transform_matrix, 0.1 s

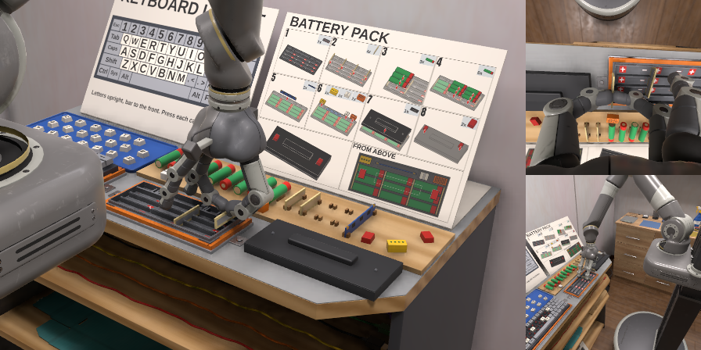R 514 36 47, 0 3 -100, 2 100 3, 0, tips 0 -12 157, 30 98 175, 0 8 159, -30 98 175. Base. Camera -289 -550 589, 76 49 -43, 55 -83 2
matrix: -1.000 0.021 0.003 0.514 0.021 0.999 0.029 0.036 -0.003 0.029 -1.000 0.047; gripper: 0.000; thumb: 0.000 -0.012 0.157; index: 0.030 0.098 0.175; middle: 0.000 0.008 0.159; ring: -0.030 0.098 0.175
base: 0.000 0.000 0.000

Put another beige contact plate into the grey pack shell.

matrix: -1.000 0.021 -0.005 0.506 0.021 1.000 0.023 0.041 0.005 0.023 -1.000 0.048; thumb: 0.000 -0.009 0.156; middle: 0.000 0.005 0.157
